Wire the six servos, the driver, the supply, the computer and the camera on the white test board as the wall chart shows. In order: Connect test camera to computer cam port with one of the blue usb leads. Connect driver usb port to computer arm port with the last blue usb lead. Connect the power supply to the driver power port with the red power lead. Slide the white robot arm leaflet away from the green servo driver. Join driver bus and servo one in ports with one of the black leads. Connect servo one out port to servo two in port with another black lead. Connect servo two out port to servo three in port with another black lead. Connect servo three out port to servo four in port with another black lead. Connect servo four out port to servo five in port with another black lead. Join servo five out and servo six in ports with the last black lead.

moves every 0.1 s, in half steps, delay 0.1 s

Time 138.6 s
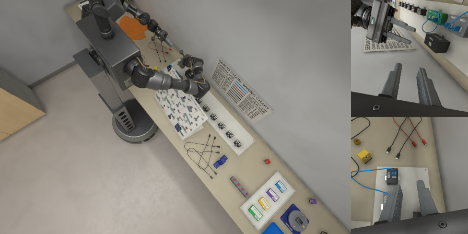C571 R529824483470574560564468570026e557757381 L511813509573536442485591538027e405758561

R480436539516492486540 L476494528538514495540
R480436539516492486540 L476496528538514495540
R480436539516494486535 L476496528537514495537
R479436537517494488500 L476496528537514495500
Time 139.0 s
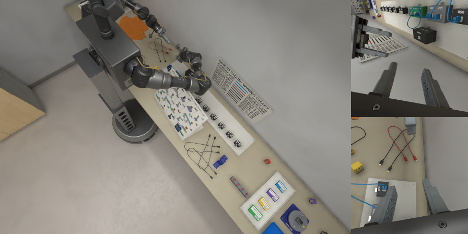C571 R525811491474570567556455569051e558753385 L506812514569549447493578562050e403749565

R481434535517494488500 L477496530537514497500
R480432533518494485500 L477494530537514495500
R479432531518494485500 L479492529537514495500
R477432532519494487500 L477494530537514495500
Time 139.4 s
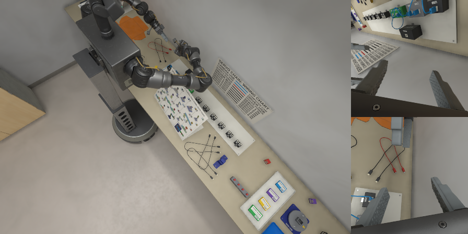C571 R521798499477564574548442565072e558750389 L502811520566559454502560580072e401741567

R480432533519494487500e504478522 L477494530537514495500
R477432532518494485500 L477496530537514495500
R479430529518496485500 L477492532537514495500
R478430527519496487500 L477492532537514495500
